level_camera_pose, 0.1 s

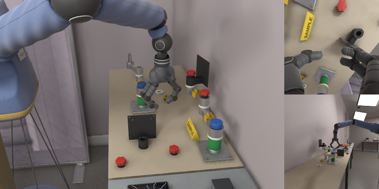R 62 572 1075, -1 100 2, -90 0 -45, 46, tips 0 -35 158, 15 33 160, -15 34 160. Base. Camera 712, -1 44 90, 100 3 0
R515643519499600502410500455046t500500500i500500500m500500500 B500500500

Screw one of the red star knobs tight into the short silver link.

R519645505500600501410500456046
